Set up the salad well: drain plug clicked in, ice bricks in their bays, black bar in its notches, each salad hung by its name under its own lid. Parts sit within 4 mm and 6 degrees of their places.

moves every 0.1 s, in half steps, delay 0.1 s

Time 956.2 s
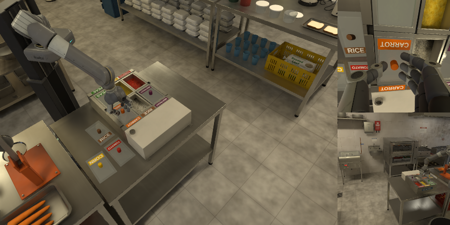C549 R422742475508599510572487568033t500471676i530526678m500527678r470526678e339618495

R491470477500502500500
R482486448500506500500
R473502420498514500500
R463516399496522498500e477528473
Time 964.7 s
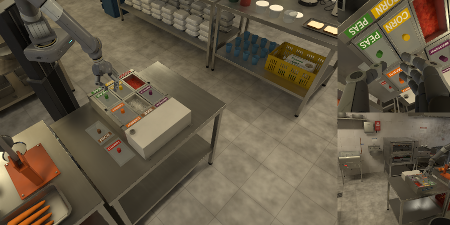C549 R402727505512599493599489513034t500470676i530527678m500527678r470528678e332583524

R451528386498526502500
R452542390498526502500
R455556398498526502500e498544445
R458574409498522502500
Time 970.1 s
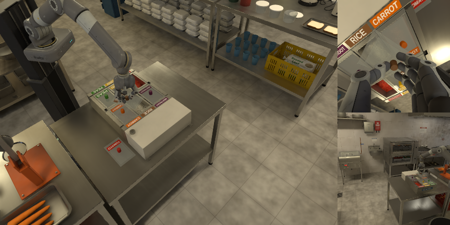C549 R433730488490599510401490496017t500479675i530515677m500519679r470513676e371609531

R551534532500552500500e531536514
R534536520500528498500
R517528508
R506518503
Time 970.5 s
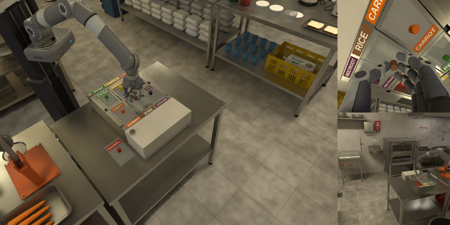C549 R442737494493599513404490527017t500479675i530514677m500519679r470513676e377617534

R502510502
R500504500500500500500
R498500500
hold
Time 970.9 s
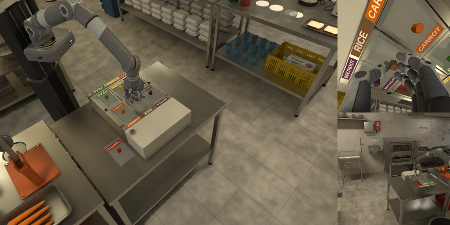C549 R443739494493599513404490527017t500479675i530514677m500519679r470513676e378619534

hold
R502510500496498504500
R502522498491496505500t500505499m500492498
R500524500493498505500t500502499m500497499
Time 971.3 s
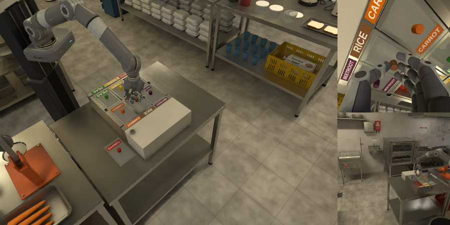C549 R443741494492599511404489527017t500479675i530515677m500519679r470513676e379620534

R498518500t500499500i500501500m500501500r500501500
Rt500498500i500503500m500502500r500503500
Rt500496500i500504500m500503500r500504500
Rt500495500i500505500m500504499r500505500
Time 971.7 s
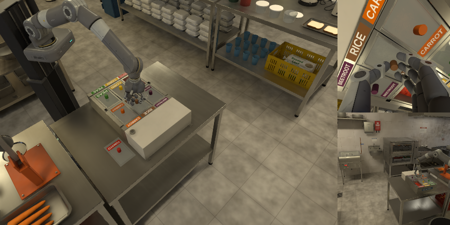C549 R443744494490599508404488526020t500478676i530516677m500522679r470514676e381622536

Rt500491500i500508501m500506499r500510501
R500502500t500491500i500508501m500504499r500509501
Rt500491500r500508501
R500500500t500493501
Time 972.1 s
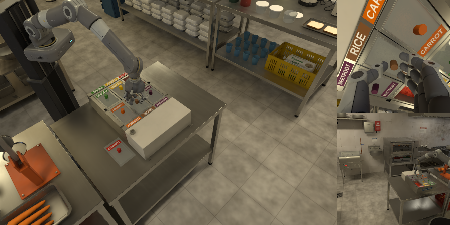C549 R443744494490599508404488526031t500472675i530524677m500527678r470523677e381622536

R500486500t500494502
R500468500
R497458492500498500500t500502501
R490458479500496500500t500505500
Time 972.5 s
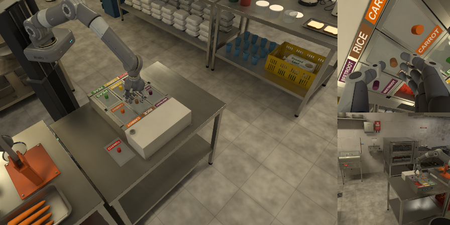C549 R442738494490599508404488526038t500466677i530526678m500527678r470526678e379619536

R482464448498482500500i500501500
R471472416496464500500
R462482395496446500500
R457490384494430499500
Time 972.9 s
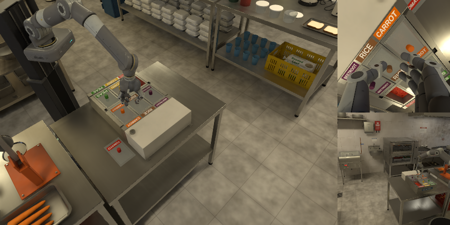C549 R438732480490599504401489507033t500470676i530526678m500527678r470526678e377617532

R455502380492420499500e466508442
R455512380490416497500
R457524382491414493500
R457534386493414493500
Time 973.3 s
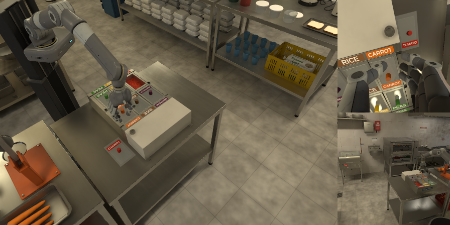C549 R427734450493599491419490442033t500471676i530527678m500527678r470526678e367620516

R458552393495420493500
R463570399495426491500
R473582422497442492500
R480586447499460494500
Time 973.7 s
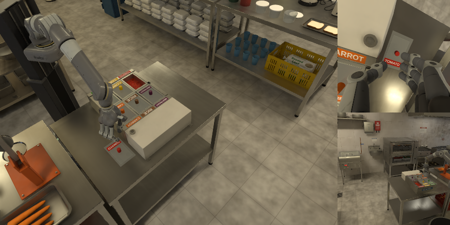C549 R419748429504599488461490408033t500471676i530527678m500527678r470526678e358631501

R491572473498478496500
R497550490
R500528500
R502514502
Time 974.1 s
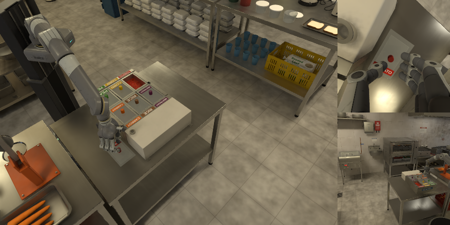C549 R417759425506599488471491405033t500471676i530527678m500527678r470526678e357640497

R502506502
hold
hold
hold
R506512503
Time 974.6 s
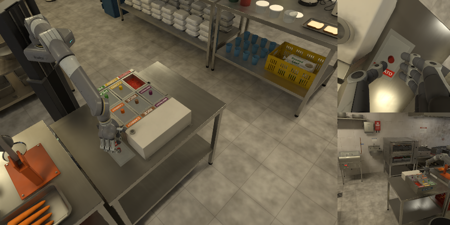C549 R418761425507599488470491405033t500471676i530527678m500527678r470526678e357641497

R507526505
R506536505
R504536500
R500534500
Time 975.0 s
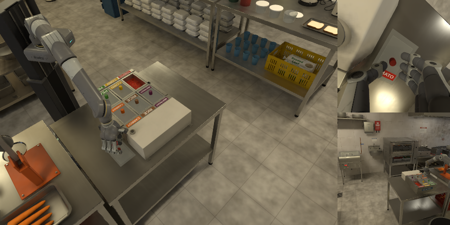C549 R419765426507599488470491405033t500471676i530527678m500527678r470526678e358645497

R500526500t500506500i500497501m500495500r500497501
R498514500t500512500i500489501m500489500r500489501
Rt500504499i500499500m500498500r500499500
Rt500507498i500496499m500496499r500496499
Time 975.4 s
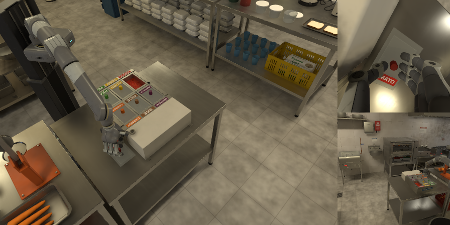C549 R419771426507599488470491405025t500475676i530524679m500523678r470524678e359650497

Rt500510496i500496498m500495498r500496498
R500502500
R500498500t500508498
R498486498t500506498m500493498
